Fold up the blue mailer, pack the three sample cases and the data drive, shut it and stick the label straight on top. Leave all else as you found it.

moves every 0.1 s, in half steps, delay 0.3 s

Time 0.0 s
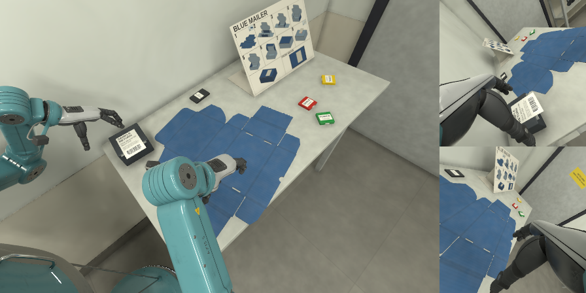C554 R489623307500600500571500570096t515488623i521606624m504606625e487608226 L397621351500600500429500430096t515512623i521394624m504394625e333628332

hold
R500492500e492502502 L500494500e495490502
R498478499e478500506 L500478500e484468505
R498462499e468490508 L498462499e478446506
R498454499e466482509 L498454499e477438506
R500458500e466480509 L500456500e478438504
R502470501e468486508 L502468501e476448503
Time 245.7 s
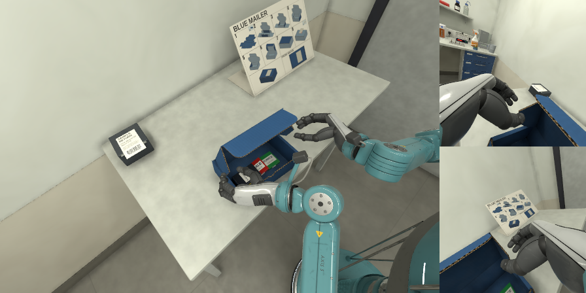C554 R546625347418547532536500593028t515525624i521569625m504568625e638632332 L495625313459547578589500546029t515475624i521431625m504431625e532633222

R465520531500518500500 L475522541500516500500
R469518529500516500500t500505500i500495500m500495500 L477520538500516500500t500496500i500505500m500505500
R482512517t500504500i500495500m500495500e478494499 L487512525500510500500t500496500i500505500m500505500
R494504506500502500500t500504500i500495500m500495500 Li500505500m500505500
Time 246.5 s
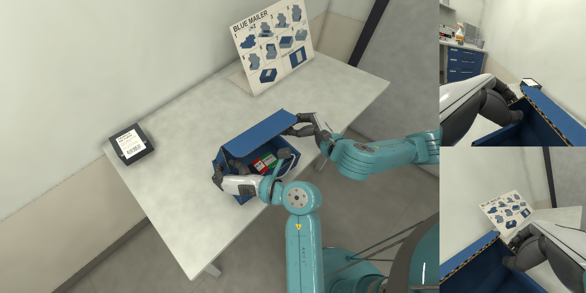C554 R539629355422547542547500588012t516533624i521561626m504560625e630631330 L491629323469547583594500535015t515469624i521440626m504440625e529631224

R494500494t500504500m500495500 L505500503t500496500i500506500m500505500
R490500493500498500500t500505500m500499500 L513500505500498500500t499496500i500501499m500505500e502500508
R492506493503492504500t500505498i500496499m501497498 L520506504504492502500t499496500e512504511
R496512495504486509500t501512495i499492497m501494496 L525512500509486505500t500499500i500504499m500501500
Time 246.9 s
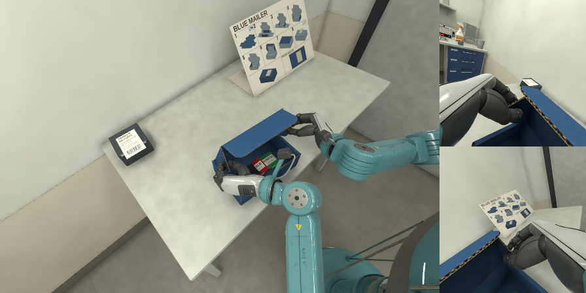C554 R539629354422547542547500588005t515537624i521560625m504554626e630631330 L491629323469547583594500535005t516465624i521446626m504445626e529631224

R502518496504482514500t502516493i499488495m501491495 L525518491511482506500t501494498i499510498m500502499
R505522496505480516500i499489496 L523522487512482507500t501488495i499516495m500504497
R506526494505480516500i500491497m501490496 L521526486514482508500t501484494i498518493m501505497
R505528496505480516500t501512495 L521528486514484508500i498518493
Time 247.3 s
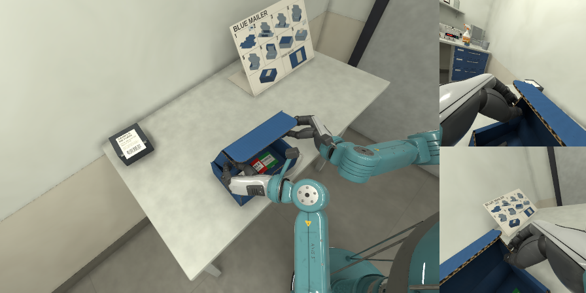C554 R538631353418543538542500591003t515539624i521559625m504556626e631632330 L495630323462543582591500542002t516463625i521444627m504448626e532632226

R504528497503480515500m500490496 L523528487514484508500i499517493
R504530497503480515500 L520528488514484508500
R505532498501482514500e542502498 L517530489511486508500
R504532500500484513500e537506490 L514528491510488510500t498485494i496515494m499501499
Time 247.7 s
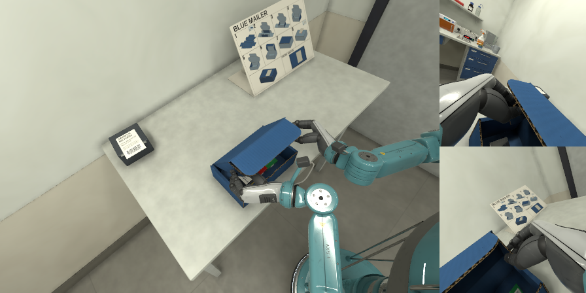C554 R539635353409531529530499595003t515539623i521558625m504557626e642633332 L498635319448532579584500554000t516462624i519446626m505450624e539636225

R504528502499486511500t502515495i499493497m502488494e530504491 L511524492510490507500
R505522503499488506500e525502495 L506520494508492507500
R504514502498492504500i499494498m501489495 L499512497
Rm500487494
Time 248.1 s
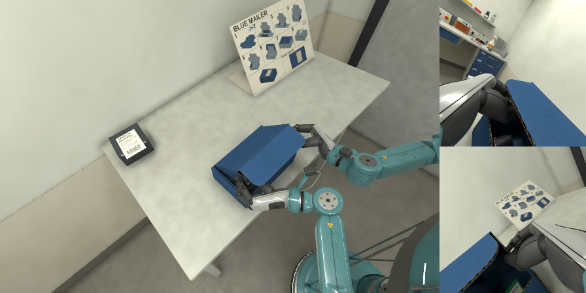C554 R540640352404520520520499598005t514538623i521557625m503557627e650633332 L501641315438522575577500563000t519462624i525447626m504451624e545638225

L499502502
hold
Rt502512497i500496499m501490496 Lt498486495i496515494m501503499
Rt500504499i500499500m500497499
Rt500499500i500501500m500501500e507504492
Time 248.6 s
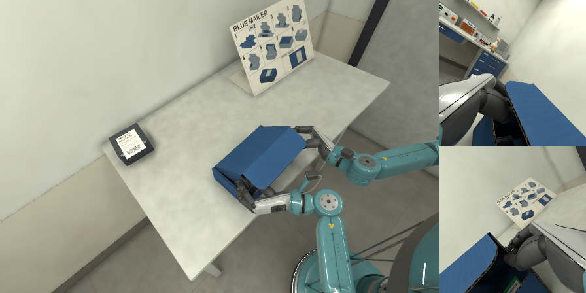C554 R541642353403518517518500598005t515537624i521556624m504558627e653634331 L502642314436518574575500566000t517461624i524448626m504450624e547638226

R498502499i500501500m500501500
Rt500499500i500502500m500502500
R500500500500498500500t500498500i500502500m500503500
Rt500494500i500506500m500507499
Rt500486500i500514500m500512499
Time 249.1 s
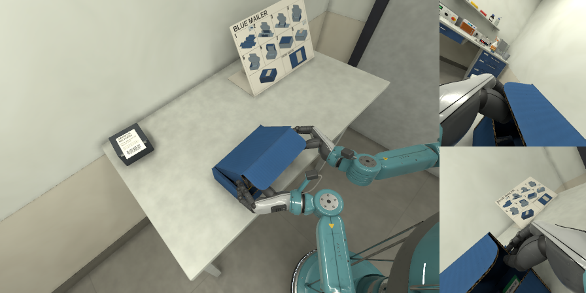C554 R541642352403518516517500599009t515535624i521558625m504559627e653635329 L501642314436518574575500566000t516462624i521448626m504450624e547638226

Rt500483500i500521500m500513499
Rt500481500i500520500m500515499
Rt500482500i500518500m500517499
Rt500482500i500516501m500519500
